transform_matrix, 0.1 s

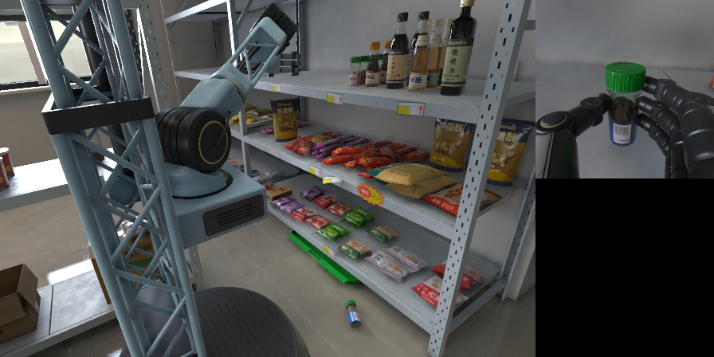R 829 672 1025, 100 -1 -10, -1 -100 0, 33, tips 0 -30 176, 30 27 178, 0 26 178, -30 29 178. Camera -119 -639 1119, 45 79 -40, 85 -52 -7
matrix: 0.096 -0.012 0.995 0.829 -0.002 -1.000 -0.011 0.672 0.995 -0.001 -0.096 1.025; gripper: 0.033; thumb: 0.000 -0.030 0.176; index: 0.030 0.027 0.178; middle: 0.000 0.026 0.178; ring: -0.030 0.029 0.178

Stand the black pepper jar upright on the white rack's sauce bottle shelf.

matrix: 0.093 0.000 0.996 0.853 -0.002 -1.000 0.000 0.672 0.996 -0.002 -0.093 1.021; gripper: 0.018; thumb: 0.000 -0.010 0.169; index: 0.030 0.016 0.175; middle: 0.000 0.017 0.175; ring: -0.030 0.017 0.175
